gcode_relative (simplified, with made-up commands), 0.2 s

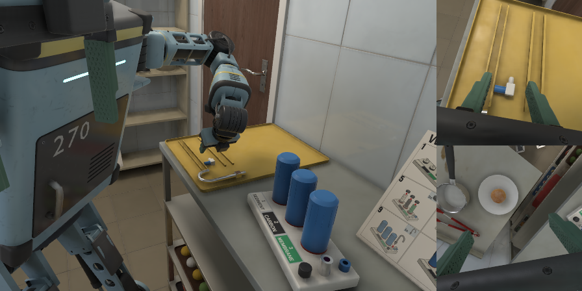R 319 -290 431, 0 0 -100, 0 100 0, 110. L 221 409 71, -44 51 -74, 75 66 0, 50. Base. Camera 500 -466 536, -25 86 -44, 95 30 4

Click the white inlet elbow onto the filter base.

T2 G91 G1 X-0.8 Y0.6 Z-6.5
